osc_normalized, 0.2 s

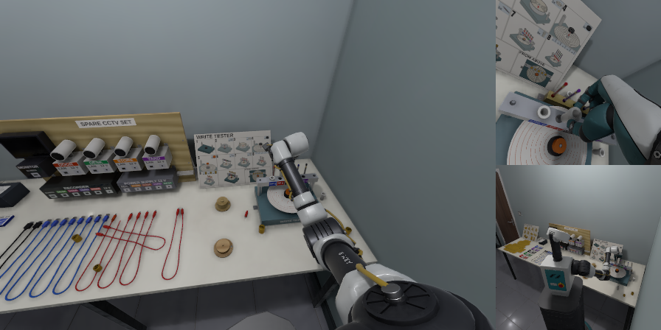R 570 -476 210, 0 -1 -100, 87 -50 0, 11, tips 16 29 124, 16 64 125, 7 45 63, -10 43 56, -22 42 51. Base. Camera 71 -44 738, 70 -35 -62, -45 -89 0

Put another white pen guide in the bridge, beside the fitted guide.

[0.007, 0.020, -0.071, -0.017, -0.005, 0.000, 1.00, 0.000, 0.000, 0.000, 0.000, 0.000, 0.000, 0.000, 0.000, 0.000, 0.000, 0.000, 0.000, 0.000, 0.000, 0.000, 0.000, 0.000, 0.000]
